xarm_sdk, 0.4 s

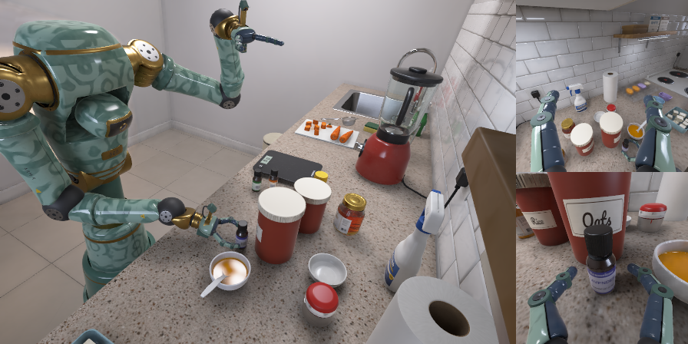R 442 34 34, 92 32 -22, 32 -95 0, 52, tips 0 -31 96, 0 31 97. L 383 180 433, 87 -48 -12, -49 -87 -10, 83, tips 0 50 96, 0 -49 97. Camera 664 -379 520, -35 76 -54, 88 47 9
right.set_servo_cartesian([441.8, 34.4, 34.4, -179.7, -77.1, 18.7])
right.set_gripper_position(528)
right.move_thumb(0.0, -31.3, 96.1)
right.move_index(0.0, 31.3, 96.9)
left.set_servo_cartesian([383.3, 179.9, 433.4, -138.6, -81.1, -70.4])
left.set_gripper_position(850)
left.move_thumb(0.0, 49.7, 96.4)
left.move_index(0.0, -49.4, 96.7)

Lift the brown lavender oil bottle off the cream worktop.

right.set_servo_cartesian([442.3, 35.0, 34.3, -179.9, -77.1, 18.9])
right.set_gripper_position(462)
right.move_thumb(0.0, -27.3, 96.1)
right.move_index(0.0, 26.3, 96.9)
left.set_servo_cartesian([385.2, 177.1, 429.5, -136.8, -79.0, -72.1])
left.set_gripper_position(746)
left.move_thumb(0.0, 40.7, 96.4)
left.move_index(0.0, -37.4, 96.7)
